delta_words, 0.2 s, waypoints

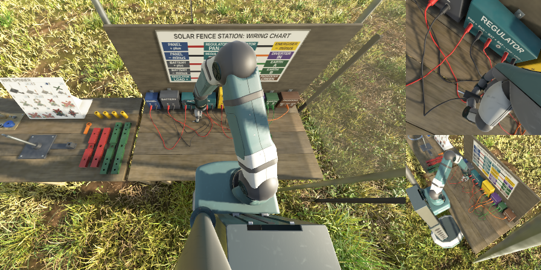R -32 737 451, -9 81 -58, 11 58 80, 1, tips 18 35 106, 19 56 107, 6 45 62. Base. Head 0 64. Camera 896, 0 90 44, 100 0 0

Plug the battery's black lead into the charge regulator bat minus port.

R right 2 down 5 away 25 tipaway 5 cw 22 tipleft 4 close 1t502521486i505479484m500500500 B500500500
